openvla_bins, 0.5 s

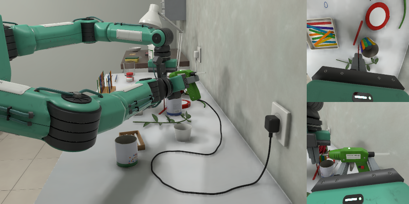R 125 -76 1068, 69 -22 69, 67 -18 -72, 55. L 41 -54 1233, 4 95 30, 97 4 -23, 1. Base. Camera 438, -4 -95 -30

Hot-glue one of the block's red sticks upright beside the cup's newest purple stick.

128 128 128 128 128 128 128 132 128 128 130 150 134 1 128 128 128
